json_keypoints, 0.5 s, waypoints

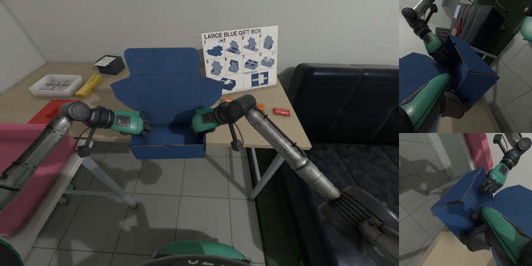R 516 17 875, 46 0 -89, -9 99 -4, 4, tips 16 38 124, 21 56 125, 4 57 124, -12 56 122, -27 55 109. L 491 255 876, 46 7 -89, -9 99 3, 4, tips 16 -38 123, 21 -56 125, 5 -58 123, -13 -57 121, -27 -56 109. Base. Head 3 45. Camera 118 5 1332, 65 4 -76, 6 -100 -1
{"right": {"points": [460.8, 16.2, 981.7, 516.7, 4.5, 875.4, 514.5, 28.6, 874.4], "thumb": [15.5, 37.7, 123.7], "index": [20.9, 56.5, 125.4], "middle": [3.7, 57.4, 123.5], "ring": [-12.2, 56.2, 121.5], "little": [-27.1, 55.2, 108.8]}, "left": {"points": [435.4, 246.6, 982.2, 489.4, 267.6, 876.4, 491.7, 243.4, 875.6], "thumb": [15.6, -37.8, 123.4], "index": [20.7, -56.4, 125.4], "middle": [4.6, -57.6, 123.4], "ring": [-12.8, -56.8, 121.2], "little": [-27.3, -56.3, 109.1]}, "base": [0.0, 0.0, 0.000], "head": [0.061, 0.779]}

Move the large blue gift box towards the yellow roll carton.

{"right": {"points": [460.9, 16.1, 981.7, 516.7, 6.4, 875.4, 514.9, 26.3, 874.5], "thumb": [18.3, 62.2, 112.5], "index": [20.0, 42.1, 119.3], "middle": [4.3, 54.3, 122.0], "ring": [-12.5, 52.0, 120.2], "little": [-26.6, 53.8, 108.3]}, "left": {"points": [435.6, 246.1, 982.4, 489.7, 265.1, 876.4, 491.6, 245.2, 875.8], "thumb": [18.2, -61.9, 112.4], "index": [20.1, -40.7, 118.9], "middle": [3.9, -54.8, 121.8], "ring": [-12.0, -53.5, 120.7], "little": [-26.7, -55.1, 108.4]}, "base": [30.8, 19.4, 0.000]}
